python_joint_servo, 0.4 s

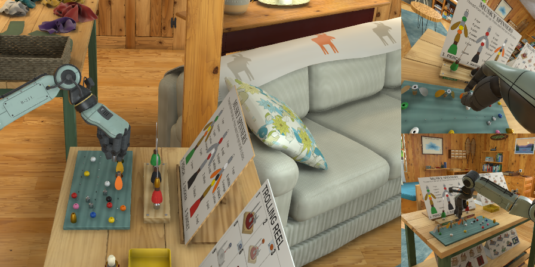R joints -2 19 94 -24 -85 44, 687 -41 969, 4 4 -100, 71 -70 0, 3, tips 19 40 149, 21 70 151, 8 53 80, -13 49 72. Torso joints 755. Camera 200 -1578 1865, 39 80 -45, 91 -42 5
arm.servo_j([-0.044, 0.332, 1.642, -0.425, -1.476, 0.775])
arm.gripper.move(0.003)
arm.move_thumb(0.019, 0.040, 0.149)
arm.move_index(0.021, 0.070, 0.151)
arm.move_middle(0.008, 0.053, 0.080)
arm.move_ring(-0.013, 0.049, 0.072)
torso.move(0.755)

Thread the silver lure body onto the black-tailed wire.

arm.servo_j([0.104, 0.492, 1.627, -0.221, -1.508, 0.408])
arm.gripper.move(0.000)
arm.move_thumb(0.020, 0.048, 0.147)
arm.move_index(0.022, 0.063, 0.149)
arm.move_ring(-0.013, 0.050, 0.071)
